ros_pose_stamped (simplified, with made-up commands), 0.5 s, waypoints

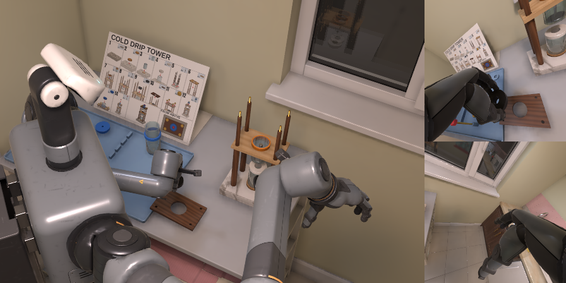R 542 -224 1338, 0 0 -100, 100 0 0, 96, tips 17 -13 122, 29 106 123, 6 107 125, -18 107 121. L 384 296 947, 0 0 -100, -42 -91 0, 43, tips 16 -16 124, 26 -76 124, 6 -76 124, -13 -42 56. Base. Camera -14 -780 2315, 30 62 -72, 91 -40 3
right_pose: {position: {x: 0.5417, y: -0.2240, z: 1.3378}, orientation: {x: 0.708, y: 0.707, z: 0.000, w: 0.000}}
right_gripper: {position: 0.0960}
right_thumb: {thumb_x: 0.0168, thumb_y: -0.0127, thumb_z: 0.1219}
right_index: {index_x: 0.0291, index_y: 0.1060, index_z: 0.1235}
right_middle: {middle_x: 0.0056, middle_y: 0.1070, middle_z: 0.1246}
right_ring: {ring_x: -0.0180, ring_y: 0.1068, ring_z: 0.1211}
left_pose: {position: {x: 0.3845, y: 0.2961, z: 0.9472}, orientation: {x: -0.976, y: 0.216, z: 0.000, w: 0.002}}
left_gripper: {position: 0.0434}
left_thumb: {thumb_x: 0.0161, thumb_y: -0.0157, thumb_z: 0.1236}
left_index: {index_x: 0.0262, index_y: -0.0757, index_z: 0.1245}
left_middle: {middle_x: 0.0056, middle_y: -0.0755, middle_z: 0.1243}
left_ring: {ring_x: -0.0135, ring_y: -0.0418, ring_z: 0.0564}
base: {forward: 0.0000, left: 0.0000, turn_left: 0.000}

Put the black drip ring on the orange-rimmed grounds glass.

right_pose: {position: {x: 0.5418, y: -0.2240, z: 1.3377}, orientation: {x: 0.708, y: 0.707, z: 0.000, w: 0.000}}
left_pose: {position: {x: 0.5193, y: 0.2280, z: 1.0601}, orientation: {x: -0.914, y: 0.406, z: -0.002, w: -0.003}}
left_gripper: {position: 0.0289}
left_thumb: {thumb_x: 0.0185, thumb_y: -0.0426, thumb_z: 0.1176}
left_index: {index_x: 0.0253, index_y: -0.0619, index_z: 0.1217}
left_middle: {middle_x: 0.0056, middle_y: -0.0613, middle_z: 0.1204}
left_ring: {ring_x: -0.0133, ring_y: -0.0419, ring_z: 0.0563}
base: {forward: 0.0000, left: 0.0001, turn_left: 0.000}
